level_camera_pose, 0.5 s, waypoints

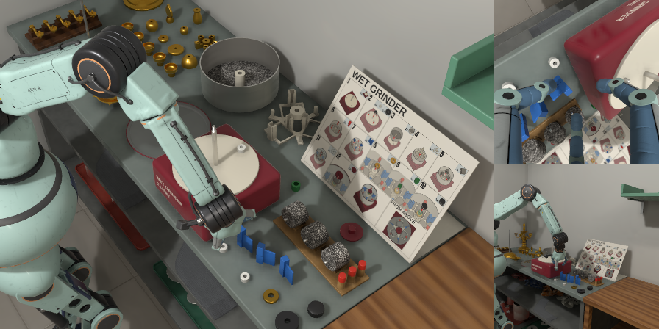R -49 1242 996, 3 84 54, 31 -53 79, 61, tips 0 -39 147, 34 19 147, -33 19 147. Base. Camera 1365, 0 73 69, 100 0 0
R488810499503584554531447579061t500500500i500500500m500500500 B500500500

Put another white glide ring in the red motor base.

R485819496500580560500440580062
